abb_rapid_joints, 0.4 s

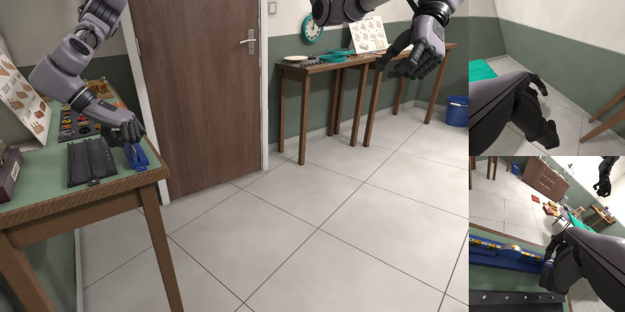R joints -1 42 81 81 -81 -91, 357 -441 898, 0 3 -100, 20 98 3, 2, tips 16 34 108, 22 58 107, 5 43 74, -11 40 66, -27 38 59. L joints 33 0 75 42 -83 -2, 608 106 1056, -28 -57 -77, -93 35 7, 32, tips 15 -14 109, 24 -79 111, 5 -43 74, -11 -40 66, -27 -38 59. Torso joints 633. Base. Camera 1064 -370 1197, -85 26 -47, 32 94 -6
T_ROB_R: MoveAbsJ [-1.5,41.5,80.7,81.2,-80.5,-91.0], vmax, fine, tool0;
T_ROB_R: g_MoveTo 2.2;
T_ROB_R: Set_thumb [15.9,33.5,108.3];
T_ROB_R: Set_index [21.9,58.0,107.3];
T_ROB_R: Set_middle [5.0,43.4,74.0];
T_ROB_R: Set_ring [-11.3,40.2,66.0];
T_ROB_R: Set_little [-27.1,37.7,59.3];
T_ROB_L: MoveAbsJ [32.7,-0.4,74.7,42.0,-82.7,-1.8], vmax, fine, tool0;
T_ROB_L: g_MoveTo 32.0;
T_ROB_L: Set_thumb [15.2,-13.9,109.4];
T_ROB_L: Set_index [23.8,-78.6,110.6];
T_ROB_L: Set_middle [5.0,-43.3,74.2];
T_ROB_L: Set_ring [-11.3,-39.8,65.9];
T_ROB_L: Set_little [-27.1,-38.0,59.2];
Set_torso [632.7];
Set_base [0.0,0.0,0.0];

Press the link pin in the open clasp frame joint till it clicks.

T_ROB_R: MoveAbsJ [-1.1,40.5,79.3,80.1,-80.4,-92.0], vmax, fine, tool0;
T_ROB_R: g_MoveTo 3.2;
T_ROB_R: Set_thumb [16.0,33.6,108.3];
T_ROB_R: Set_index [21.9,60.7,111.2];
T_ROB_R: Set_middle [5.0,43.5,73.4];
T_ROB_R: Set_ring [-11.3,40.2,66.1];
T_ROB_R: Set_little [-27.3,37.5,58.8];
T_ROB_L: MoveAbsJ [32.7,-0.4,74.8,42.1,-82.8,-1.7], vmax, fine, tool0;
T_ROB_L: g_MoveTo 32.4;
T_ROB_L: Set_thumb [15.3,-13.8,109.4];
T_ROB_L: Set_index [23.4,-78.8,110.4];
T_ROB_L: Set_middle [5.0,-43.3,74.3];
T_ROB_L: Set_ring [-11.3,-39.8,66.0];
T_ROB_L: Set_little [-27.2,-37.9,59.3];
Set_base [0.1,-0.1,0.0];
